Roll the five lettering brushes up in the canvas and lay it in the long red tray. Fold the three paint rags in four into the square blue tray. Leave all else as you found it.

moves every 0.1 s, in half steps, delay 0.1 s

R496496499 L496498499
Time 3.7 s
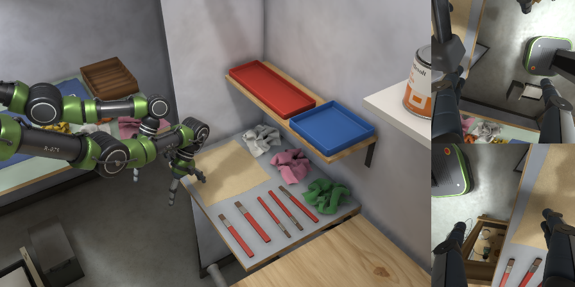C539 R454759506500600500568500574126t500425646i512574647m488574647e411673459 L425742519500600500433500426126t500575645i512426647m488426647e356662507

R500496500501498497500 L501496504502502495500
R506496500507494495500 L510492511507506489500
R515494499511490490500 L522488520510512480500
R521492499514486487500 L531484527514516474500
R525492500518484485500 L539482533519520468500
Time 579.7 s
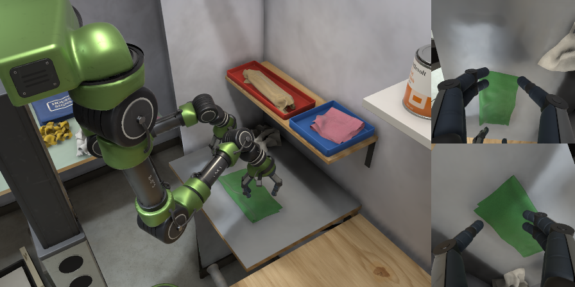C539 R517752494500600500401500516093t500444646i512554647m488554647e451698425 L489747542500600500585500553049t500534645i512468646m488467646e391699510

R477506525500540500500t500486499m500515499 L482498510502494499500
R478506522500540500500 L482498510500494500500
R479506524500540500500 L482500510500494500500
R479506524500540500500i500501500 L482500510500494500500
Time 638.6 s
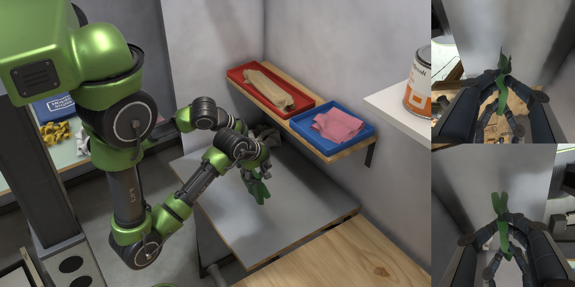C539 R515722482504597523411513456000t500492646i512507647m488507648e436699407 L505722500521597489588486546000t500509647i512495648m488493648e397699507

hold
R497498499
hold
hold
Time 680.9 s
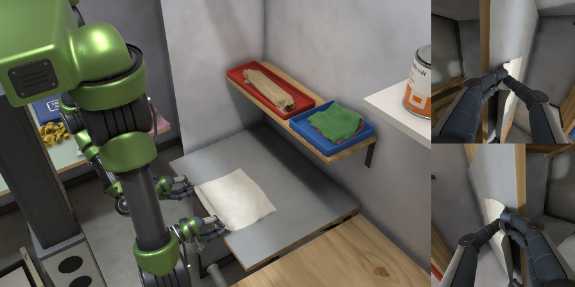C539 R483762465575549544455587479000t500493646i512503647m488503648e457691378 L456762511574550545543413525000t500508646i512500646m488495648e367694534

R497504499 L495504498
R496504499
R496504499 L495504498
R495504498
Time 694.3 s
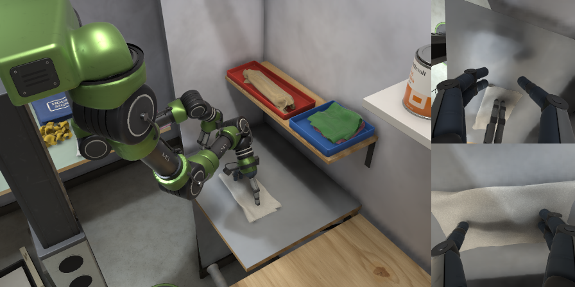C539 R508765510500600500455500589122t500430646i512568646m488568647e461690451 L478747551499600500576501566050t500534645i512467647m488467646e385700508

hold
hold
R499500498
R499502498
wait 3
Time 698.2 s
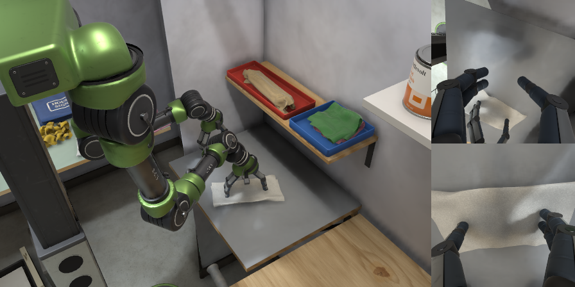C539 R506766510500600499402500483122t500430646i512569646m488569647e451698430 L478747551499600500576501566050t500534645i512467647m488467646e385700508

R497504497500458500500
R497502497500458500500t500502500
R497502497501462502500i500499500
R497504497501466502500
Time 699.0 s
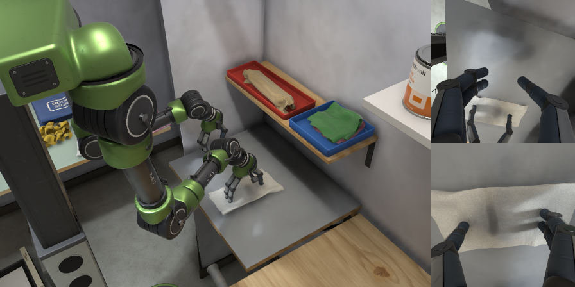C539 R506766510500600499414500448121t500431645i512569647m488568646e449698426 L478747551499600500576501566050t500534645i512467647m488467646e385700508

Rt500500501
hold
hold
R499494496 L507500489500502500500
R499486496500502500500t500500499 L514502478500504500500
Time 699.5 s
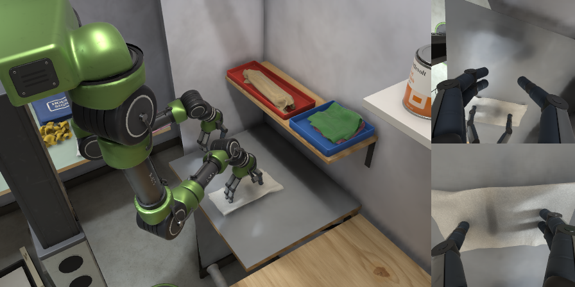C539 R506766510500600500415500447121t500431646i512569647m488568646e449699426 L478747551499600500576501566050t500534645i512467647m488467646e385700508

R501474496 L525504464500506500500
R502464493 L533506455500508500500
R506462487503502501500t500499500 L537508449502508499500
R511464477 L538508446501508497500
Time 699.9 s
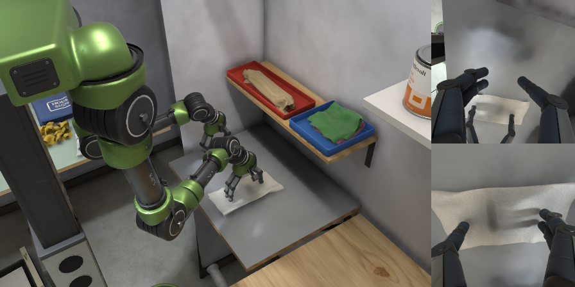C539 R506762510500600500415500448121t500431645i512569647m488568646e449699425 L483748545499600500578501563050t500534645i512467647m488467646e387700509

R515472471500502500500 L538510444499510498500
R518478466500502500500 L538512444499510498500
R522484465 L536514445500508500500
R523488462500502500500 L536516445500508500500
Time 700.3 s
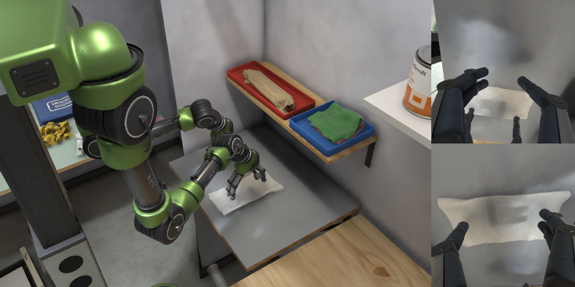C539 R509757505500600500414500449122t500430646i512569647m488568646e448699422 L490750536500600500581500559050t500534645i512467647m488467646e391699509

R523490462 L534518446500508500500
R522492460 L534518446500508500500
R523490462 L534518446500508500500
R523492462500502500500 L534520446499506498500
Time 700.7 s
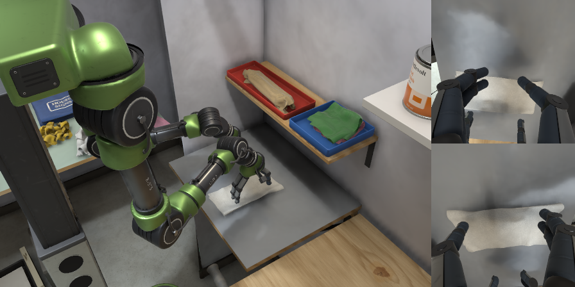C539 R512756499500600500414500450122t500430646i512569647m488568646e447699419 L495753528499600500583500555050t500534645i512467647m488467646e395699509

R523492462 L533524448499506498500
R523494462 L530532453499506498500
R521494463500502500500 L523540462
R518496466 L518544473500504500500
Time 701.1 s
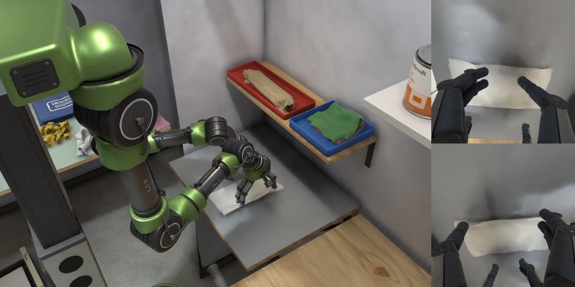C539 R517755493499600500413500450122t500430646i512569647m488568646e446699417 L501758520500600500585500552050t500534645i512467647m488467646e399699509

R515496471499502498500 L509542482
R511498477 L504534488
R505498485499502498500 L500522494
hold
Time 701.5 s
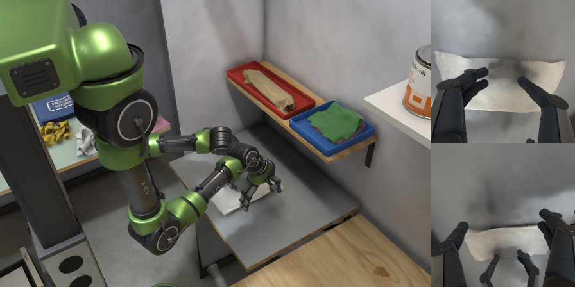C539 R519755489500600500413500451122t500430646i512569647m488568646e445699416 L502764517500600500586500551050t500534645i512467647m488467646e401698508

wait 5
L498498501
hold
hold
L496502499
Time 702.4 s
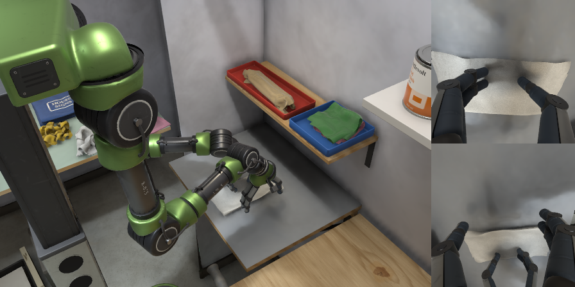C539 R519755488500600500412500452122t500430646i512569647m488568646e445699416 L502764517500600500586500551050t500534645i512467647m488467646e401698508

L493508498
L492510496
L494510496
L497510497
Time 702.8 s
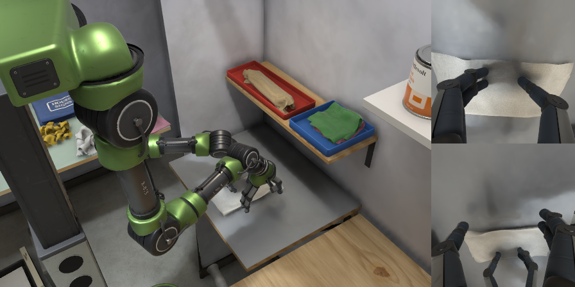C539 R519755488500600500412500452122t500430646i512569647m488568646e445699416 L502765517500600500586500551049t500534645i512468646m488467646e401698508

hold
L497506499
Li500499501m500499501
L497504499
Li500498501
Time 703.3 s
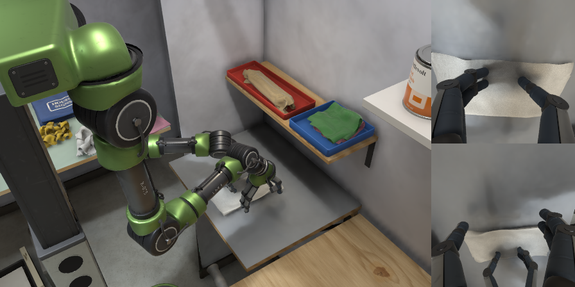C539 R519755488500600500412500452122t500430646i512569647m488568646e445699416 L502766517500600501586500551049t500534645i512468646m488468646e401698508

hold
Lm500499501
hold
Lm500498500
Li500498501
hold
Lt500496500i500503500m500504500
Lt500495500i500505500
Lt500495500m500505500
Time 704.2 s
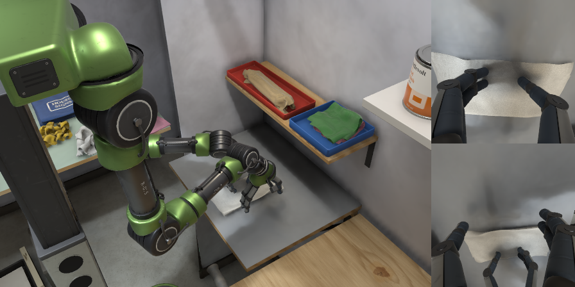C539 R519755488500600500412500452122t500430646i512569647m488568646e445699416 L502765517500600500586500551047t500533645i512468646m488468647e401698508

Lt500495500i500505500m500505500
Lt500495500i500505500m500505500
R500500500 Lt500495500m500505500
Lt500495500i500504500m500505500
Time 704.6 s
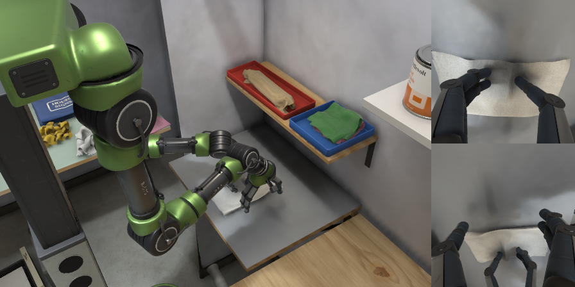C539 R519755488500600500412500452122t500430646i512569647m488568646e445699416 L502765517500600500586500551036t500527645i512474646m488474646e401698508

Lt500495500i500504500m500505500
Lt500495500i500504500m500505500
Lt500495500i500504500m500505500
Lt500496500i500504500m500505500
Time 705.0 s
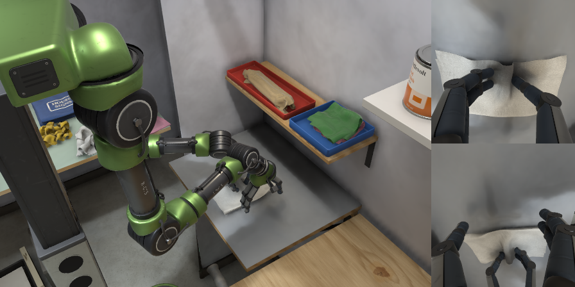C539 R519755488500600500412500452122t500430646i512569647m488568646e445699416 L502765517500600500586500551027t500522645i512478646m488478646e401698508

Lt500496500i500504500m500505500
Lt500496500i500504500m500505500
Lt500496500m500504500
Lt500496500i500503500m500504500
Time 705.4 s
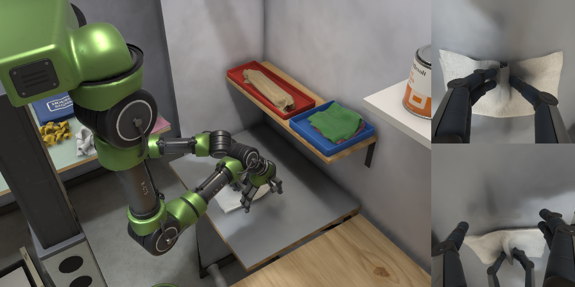C539 R520755488500600500412500452122t500430646i512569647m488568646e445699416 L502766517500600500586500551017t500517645i512482646m488483646e401698508

L496506499t500496500i500503500m500504500
Lt500496500i500503500m500504500
Lt500496500i500503500m500505500
L496504499t500496500i500503500
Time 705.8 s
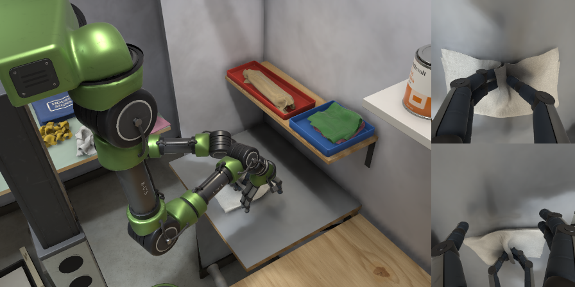C539 R519755488500600500412500452122t500430646i512569647m488568646e445699416 L502766517500600500586499551009t500513645i512486646m488487646e401698508

Lt500496500i500503500m500505500
Lt500496500i500503501m500505500
Lt500496500i500504501m500505500
Lt500495500i500504500m500501500
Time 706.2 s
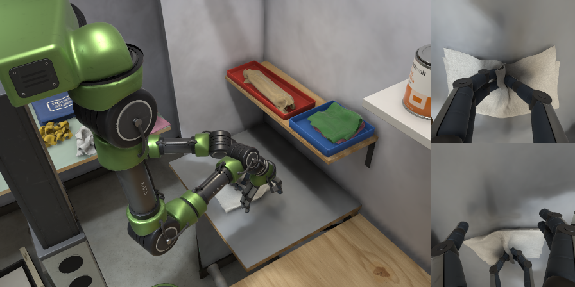C539 R519755488500600500412500452122t500430646i512569647m488568646e445699416 L502765517500600500586500551004t500510645i512488647m488489647e401698508

Lt500495500i500506500
Lt500499499
Lt500500499i500507499
Lt500494498i500504498m500505498
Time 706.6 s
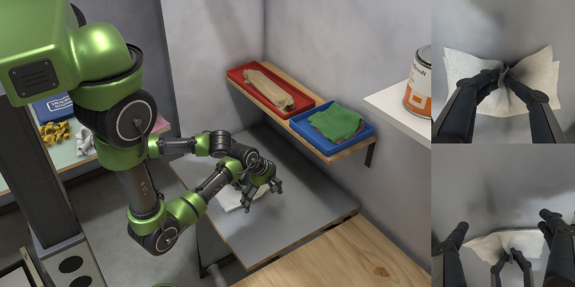C539 R519755488500600500412500452122t500430646i512569647m488568646e445699416 L502765517500600500586500551002t500509646i512491647m488489647e401698508

Lt500487495i500507496m500509496
L498504501t500482492i500511495m500513495
Lt500483491i500512494m500513494
L496504499
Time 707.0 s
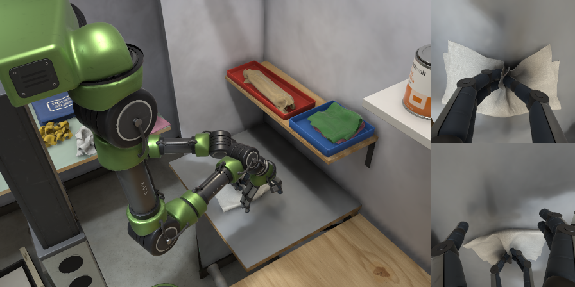C539 R520755488500600500412500452122t500430646i512569647m488568646e445699416 L502765517500600500586500551000t500507645i512492646m488490646e401698508

hold
Lt500484492
hold
L496506499
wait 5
L496504499
hold
hold
L496506499
hold
hold
hold
hold
L496504499
hold
hold
L496506499
hold
hold
R496498501t500504500i500496500m500495500 L496502501493500498500
R494500506t500512500i500488500m500488500 L496498501487500494500
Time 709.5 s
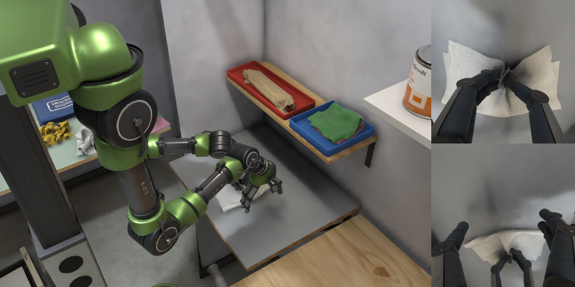C539 R519755488500600500412500452119t500431646i512567647m488567647e445699416 L502765517500600500586500551000t500507645i512492646m488490646e401698508

R493500509t500512500i500488500m500488500 L494494502480500490500
R489500512t500511500i500489500m500488500 L494492502476500485500
R488500515t500511500i500488500m500488500 L495490504473500484500
R486500515t500511500i500488500m500488500 L495492504471500483500
